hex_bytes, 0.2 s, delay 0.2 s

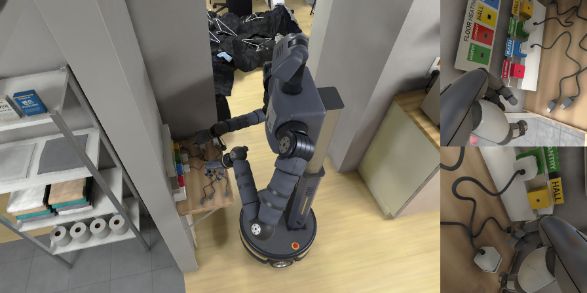R -188 1315 1101, -16 85 50, -95 1 -31, 41, tips 15 18 124, 23 75 125, 7 75 125, -10 40 66, -21 39 60. L -103 1180 768, -21 93 -31, 82 0 -57, 15, tips 15 -26 125, 15 -68 125, 6 -44 74, -10 -40 66, -21 -39 60. Base. Camera 1385, -5 78 63, 100 6 0

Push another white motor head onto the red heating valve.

80080480780080080090E800800800800800800800800800800800800800800800800800800800800800D72800800800800800800800800800800800800800800800800800800
